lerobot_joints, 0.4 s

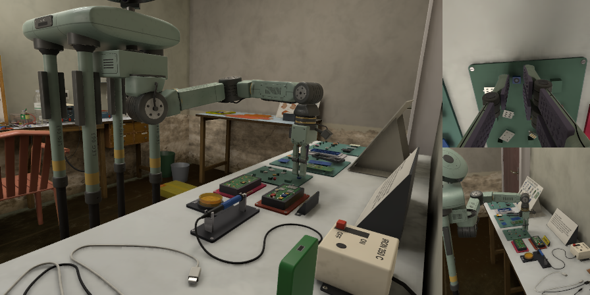R joints -77 101 90 97 79 88 -15, 691 245 34, 0 0 -100, -8 -100 0, 18. Torso joints 602. Base. Camera 999 -647 289, -57 80 -21, 81 58 3
{"j1.pos": -76.8, "j2.pos": 101.1, "j3.pos": 90.4, "j4.pos": 97.1, "j5.pos": 79.0, "j6.pos": 88.2, "j7.pos": -15.2, "grip.pos": 15, "t1.pos": 601.8, "forward.pos": 0.0, "left.pos": 0.0, "turn_left.pos": 0.0}

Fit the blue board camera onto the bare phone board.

{"j1.pos": -76.9, "j2.pos": 100.2, "j3.pos": 91.4, "j4.pos": 97.6, "j5.pos": 80.0, "j6.pos": 87.2, "j7.pos": -15.0, "grip.pos": 15, "t1.pos": 601.8, "forward.pos": 0.0, "left.pos": 0.1, "turn_left.pos": 0.0}
